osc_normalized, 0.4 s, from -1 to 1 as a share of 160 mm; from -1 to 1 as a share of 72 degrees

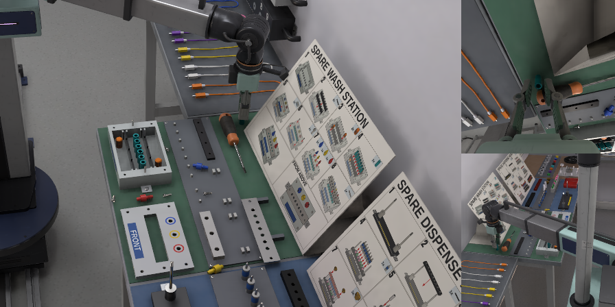R 433 696 44, 0 1 -100, 97 -24 0, 24. Base. Camera 1760 216 1137, -71 25 -66, 25 96 9

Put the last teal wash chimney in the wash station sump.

[0.000, 0.000, -0.006, 0.000, 0.000, 0.000, 0.81, 0.000, 0.000, 0.000]
